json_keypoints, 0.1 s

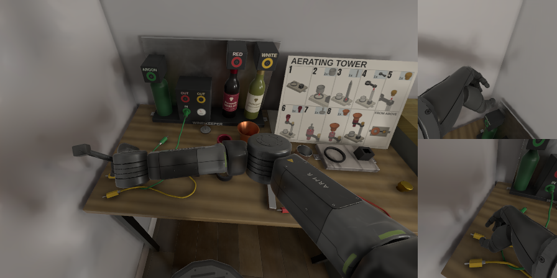R 448 244 880, 5 58 -81, 99 -10 -1, 17, tips 15 24 124, 15 69 125, 6 44 74, -10 40 66, -22 39 59. L 592 87 1327, 87 -7 -50, -26 -90 -34, 17, tips 15 -24 124, 15 -70 125, 7 -44 74, -10 -40 66, -22 -40 59. Base. Head -7 44. Camera 107 -8 1351, 67 -9 -74, -12 -99 1
{"right": {"points": [441.9, 174.3, 977.8, 429.6, 246.1, 880.6, 466.7, 242.3, 880.3], "thumb": [14.7, 24.0, 124.2], "index": [15.1, 68.8, 125.2], "middle": [6.1, 43.7, 74.1], "ring": [-10.1, 40.0, 65.9], "little": [-21.7, 39.3, 59.4]}, "left": {"points": [488.5, 95.2, 1386.1, 587.5, 70.1, 1320.3, 597.4, 103.9, 1333.0], "thumb": [14.9, -24.3, 124.4], "index": [15.4, -69.7, 125.3], "middle": [6.7, -43.9, 73.8], "ring": [-10.1, -40.3, 66.3], "little": [-21.9, -39.5, 59.0]}, "base": [0.0, 0.0, 0.000], "head": [-0.117, 0.761]}

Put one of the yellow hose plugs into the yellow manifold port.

{"right": {"points": [440.3, 175.5, 975.2, 429.7, 246.2, 877.1, 466.7, 242.2, 877.2], "thumb": [14.8, 23.8, 124.2], "index": [14.9, 69.1, 125.2], "middle": [6.0, 43.4, 74.7], "ring": [-10.1, 40.1, 66.5], "little": [-21.4, 39.3, 59.5]}, "left": {"points": [488.5, 95.0, 1386.2, 587.5, 70.0, 1320.4, 597.3, 103.6, 1333.0], "thumb": [14.8, -24.5, 124.4], "index": [15.3, -69.7, 125.3], "middle": [6.6, -43.9, 73.3], "ring": [-10.3, -40.5, 65.7], "little": [-21.4, -39.7, 58.5]}, "base": [0.1, -0.1, 0.000]}
